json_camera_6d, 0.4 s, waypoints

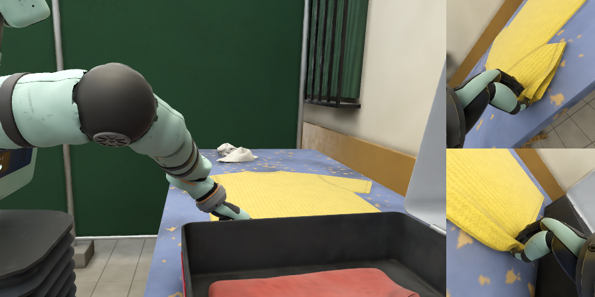R 27 212 698, -1 98 19, 100 -1 9, 15, tips 13 28 103, 18 55 104, 4 57 104. L -142 117 1184, -2 98 19, -100 0 -9, 11, tips 14 -31 102, 17 -52 103, 4 -56 104. Base. Camera 352, 2 -98 -19
{"right": {"position": [0.027, 0.212, 0.698], "rotation": [-0.091, -0.186, 0.978, 0.996, -0.008, 0.091], "gripper": 0.015, "thumb": [0.013, 0.028, 0.103], "index": [0.018, 0.055, 0.104], "middle": [0.004, 0.057, 0.104]}, "left": {"position": [-0.142, 0.117, 1.184], "rotation": [0.089, 0.187, -0.978, -0.996, 0.000, -0.091], "gripper": 0.011, "thumb": [0.014, -0.031, 0.102], "index": [0.017, -0.052, 0.103], "middle": [0.004, -0.056, 0.104]}, "base": [0.000, 0.000, 0.000]}

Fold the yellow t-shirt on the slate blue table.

{"right": {"position": [0.026, 0.216, 0.698], "rotation": [-0.091, -0.184, 0.979, 0.996, -0.001, 0.093], "gripper": 0.000, "thumb": [0.017, 0.056, 0.090], "index": [0.017, 0.035, 0.097], "middle": [0.004, 0.045, 0.101]}, "left": {"position": [-0.143, 0.119, 1.185], "rotation": [0.090, 0.188, -0.978, -0.996, -0.001, -0.091], "gripper": 0.000, "thumb": [0.017, -0.058, 0.089], "index": [0.017, -0.033, 0.096], "middle": [0.004, -0.044, 0.101]}, "base": [0.000, 0.000, 0.001]}
